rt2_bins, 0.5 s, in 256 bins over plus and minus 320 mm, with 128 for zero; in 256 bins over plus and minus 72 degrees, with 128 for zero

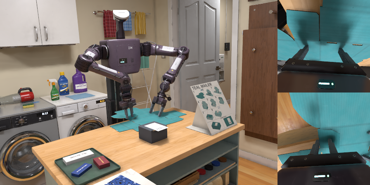R 315 -103 876, -5 12 -99, -2 99 12, 30. L 359 86 868, 0 -48 -88, 100 0 0, 104. Base. Camera 1740 -859 1366, -84 50 -20, 52 85 -5

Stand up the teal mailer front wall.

0 128 134 128 119 127 128 185 128 128 128 128 128 128 14 128 128 128
